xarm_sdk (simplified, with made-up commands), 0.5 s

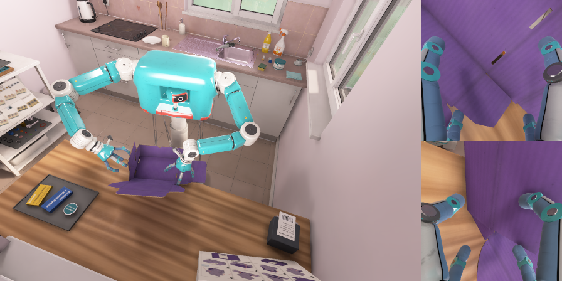R 441 -192 974, -7 70 -71, 66 57 49, 86, tips 0 -50 123, 49 0 124, 0 50 124, -50 0 123. L 428 95 922, 2 -25 -97, -100 -7 0, 126, tips 0 73 122, 73 0 123, 0 -66 125, -74 0 123. Base. Camera 1042 236 1840, -69 0 -72, -10 99 10
right.set_servo_cartesian([440.7, -192.0, 974.2, 145.5, -30.2, 149.5])
right.set_gripper_position(581)
right.move_thumb(0.0, -49.8, 123.4)
right.move_index(49.4, 0.0, 123.5)
right.move_middle(0.0, 49.8, 123.5)
right.move_ring(-50.2, 0.0, 123.3)
left.set_servo_cartesian([427.8, 95.1, 922.2, 179.8, -14.7, -85.9])
left.set_gripper_position(850)
left.move_thumb(0.0, 73.5, 122.4)
left.move_index(73.4, 0.0, 122.5)
left.move_middle(0.0, -66.4, 125.2)
left.move_ring(-73.6, 0.0, 122.9)
base.move(0.0, 0.0, 0.0)

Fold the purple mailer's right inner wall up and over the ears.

right.set_servo_cartesian([444.9, -255.1, 961.4, 144.9, -30.2, 150.3])
right.set_gripper_position(588)
right.move_thumb(0.0, -49.1, 123.4)
right.move_index(49.5, 0.0, 123.9)
right.move_middle(0.0, 50.3, 123.8)
right.move_ring(-50.6, 0.0, 123.3)
left.set_servo_cartesian([427.9, 95.2, 922.2, 179.7, -14.7, -86.0])
left.move_thumb(0.0, 73.6, 122.4)
left.move_index(73.8, 0.0, 123.1)
left.move_middle(0.0, -71.4, 123.0)
left.move_ring(-73.9, 0.0, 122.7)
base.move(-0.1, 0.0, 0.0)
